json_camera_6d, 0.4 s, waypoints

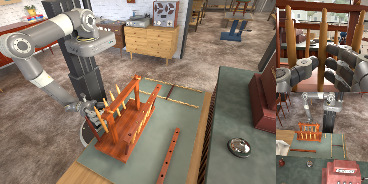R -156 108 734, 88 11 -47, -44 58 -69, 12, tips 0 -19 175, 30 16 178, 0 17 178, -30 16 178. Base. Camera 1500, -5 -77 -64
{"arm": {"position": [-0.156, 0.108, 0.734], "rotation": [-0.200, -0.807, -0.556, -0.438, 0.581, -0.686], "gripper": 0.012, "thumb": [0.000, -0.019, 0.175], "index": [0.030, 0.016, 0.178], "middle": [0.000, 0.017, 0.178], "ring": [-0.030, 0.016, 0.178]}, "base": [0.000, 0.000, 0.000]}

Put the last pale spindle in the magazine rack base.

{"arm": {"position": [-0.163, 0.107, 0.738], "rotation": [-0.199, -0.807, -0.557, -0.438, 0.581, -0.686], "gripper": 0.025, "thumb": [0.000, -0.025, 0.175], "index": [0.030, 0.023, 0.178], "middle": [0.000, 0.023, 0.178], "ring": [-0.030, 0.023, 0.178]}, "base": [0.000, 0.000, 0.000]}
